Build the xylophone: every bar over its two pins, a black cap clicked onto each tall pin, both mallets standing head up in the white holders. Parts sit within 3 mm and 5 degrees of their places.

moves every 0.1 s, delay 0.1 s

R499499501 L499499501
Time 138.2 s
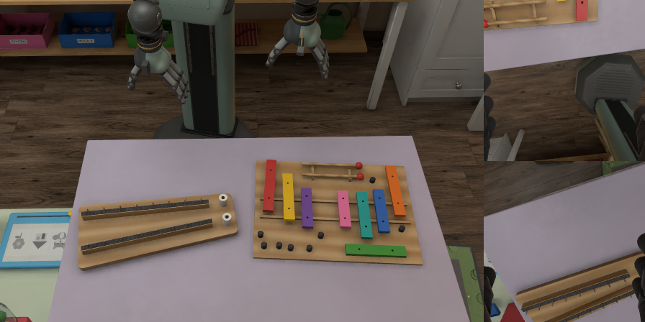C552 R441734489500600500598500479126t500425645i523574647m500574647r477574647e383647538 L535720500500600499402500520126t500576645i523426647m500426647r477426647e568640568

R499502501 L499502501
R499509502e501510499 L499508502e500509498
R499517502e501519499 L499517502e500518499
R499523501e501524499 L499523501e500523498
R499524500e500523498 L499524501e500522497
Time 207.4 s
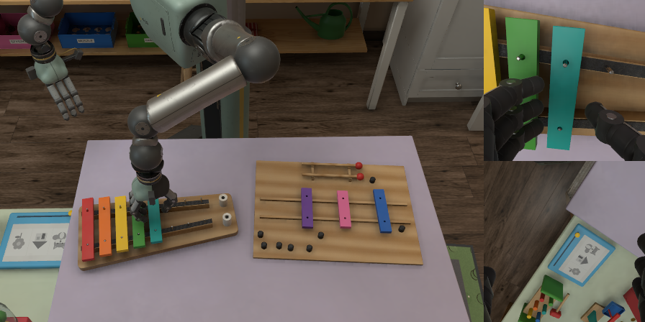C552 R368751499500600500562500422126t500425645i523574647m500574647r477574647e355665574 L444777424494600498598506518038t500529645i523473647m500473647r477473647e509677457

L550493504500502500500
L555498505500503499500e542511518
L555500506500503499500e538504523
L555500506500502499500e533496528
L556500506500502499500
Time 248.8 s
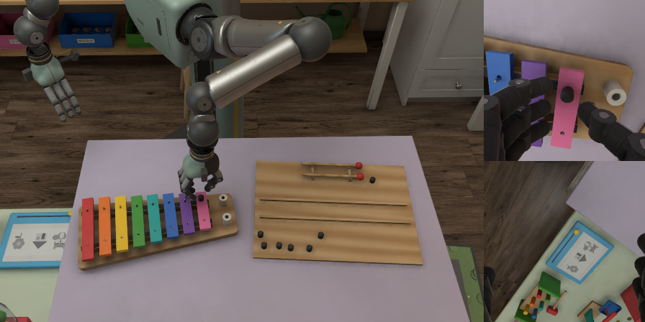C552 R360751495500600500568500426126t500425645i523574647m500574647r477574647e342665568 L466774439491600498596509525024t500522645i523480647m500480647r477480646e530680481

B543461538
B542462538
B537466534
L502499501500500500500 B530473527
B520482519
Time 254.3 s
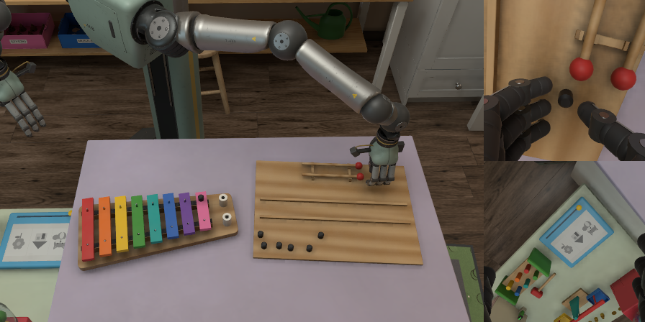C552 R343751482500600500577500437126t500425645i523574647m500574647r477574647e314665552 L595793462500600496490504599024t500522645i523480647m500480647r477480646e526702503

L500504502
L500501502
L499499501
hold
Lt500498500i500502500m500503500r500501501
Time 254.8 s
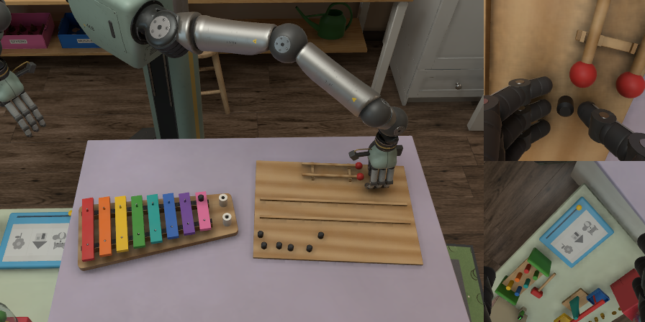C552 R343751482500600500577500437126t500425645i523574647m500574647r477574647e314665552 L595794462501600496490504599024t500522645i523480647m500480647r477480646e526703503

Lt500494500i500505500m500506500r500504501
Li500505500r500505500
Lt500494500i500505500m500506500r500506500
Lt500498499i500501499m500502499r500502499
Lt500495498i500503499m500504499r500503499
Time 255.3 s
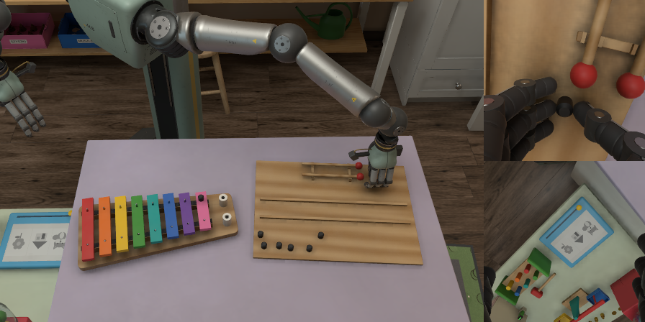C552 R343751482500600500577500437126t500425645i523574647m500574647r477574647e314665552 L595794462501600496490504599014t500517645i523485647m500485647r477485647e526703503

Lt500491496i500504498m500505497r500504498
Lt500490496i500505499m500507498r500505499
L500498502r500504499
L500490502m500509497
L499479501m500511497
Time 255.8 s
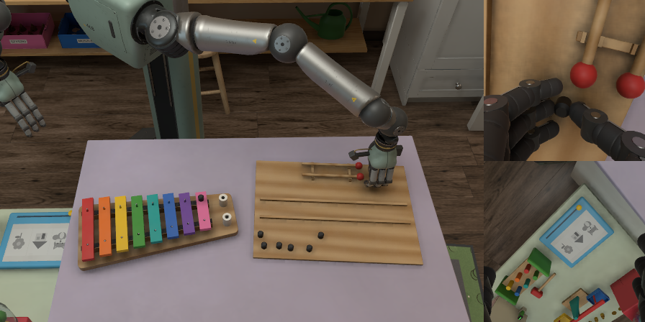C552 R343751482500600500577500437126t500425645i523574647m500574647r477574647e314665552 L595794462501600496490504599011t500512643i523490645m500484648r477490645e526702503

L494466501t500494498i500501500m500512496r500501500
L486460499500501501500
L470468496500507501500r500501500
L454479492500514501500
L447489491499518500500e494468527
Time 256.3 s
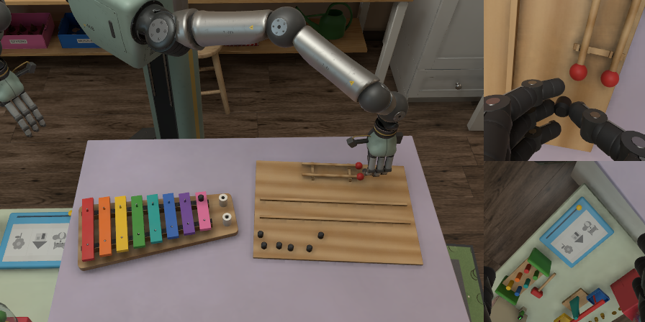C552 R343751482500600500577500437126t500425645i523574647m500574647r477574647e315665552 L583777460500600496500504600011t500513644i523491645m500484648r477491645e523687510

L445495491499518500500
L445498491500518501500t500494498
L445499490500518501500
L445499490500518501500
L445498491500517501500t500495498m500511496
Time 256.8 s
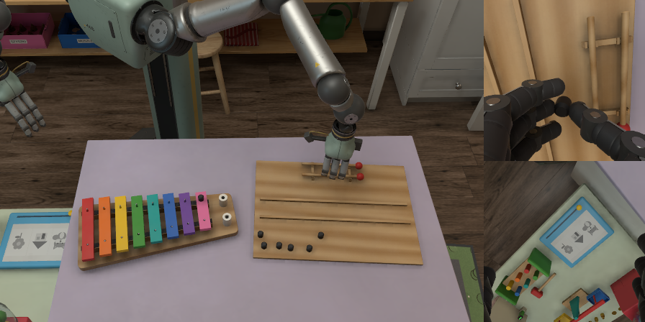C552 R343751482500600500577500437126t500425645i523574647m500574647r477574647e315665552 L556776454499600496531504595011t500513644i523491645m500484648r477491645e520676520

L445498492500517500500
L444498491499518500500t500495499
L446497491499518501500
L446498491500518501500
L445498490500518501500m500509497r500499500
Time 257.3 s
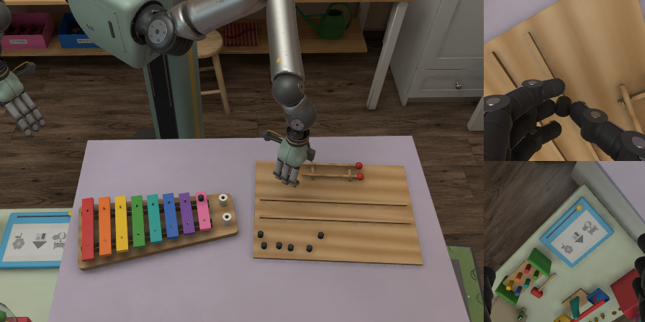C552 R343751482500600500577500437126t500425645i523574647m500574647r477574647e315665552 L526775449498600496560504580011t500514645i523491645m500485647r477491645e518672520

L444498490500518501500t500496498i500499500m500508497
L445498491500518500500t500497499i500499501
L445498491499518500500i500498501m500507497r500499501
L445497491499517501500m500508497
L446498490500517501500
